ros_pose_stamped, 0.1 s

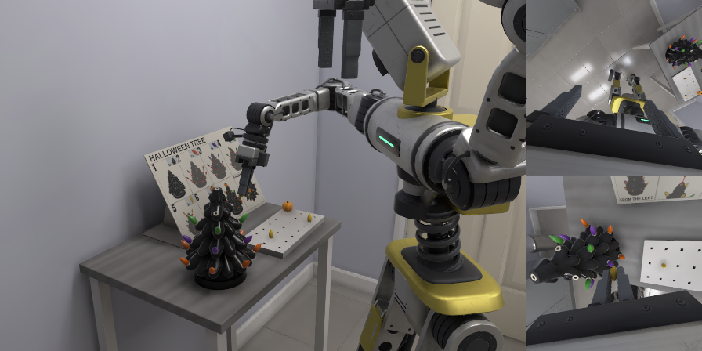R 366 -329 200, 26 20 -94, -40 -87 -30, 12. L 280 195 591, 0 0 -100, 0 -100 0, 110. Base. Camera 480 864 669, -13 -93 -34, -99 14 0
right_pose: {position: {x: 0.3665, y: -0.3286, z: 0.2002}, orientation: {x: -0.960, y: 0.224, z: -0.107, w: 0.131}}
right_gripper: {position: 0.0120}
left_pose: {position: {x: 0.2805, y: 0.1949, z: 0.5905}, orientation: {x: -1.000, y: 0.000, z: 0.000, w: 0.000}}
left_gripper: {position: 0.1100}
base: {forward: 0.0000, left: 0.0000, turn_left: 0.000}

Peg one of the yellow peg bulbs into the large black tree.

right_pose: {position: {x: 0.3749, y: -0.2887, z: 0.2285}, orientation: {x: -0.944, y: 0.231, z: -0.160, w: 0.173}}
right_gripper: {position: 0.0000}
left_pose: {position: {x: 0.2803, y: 0.1949, z: 0.5906}, orientation: {x: -1.000, y: 0.000, z: 0.000, w: 0.000}}
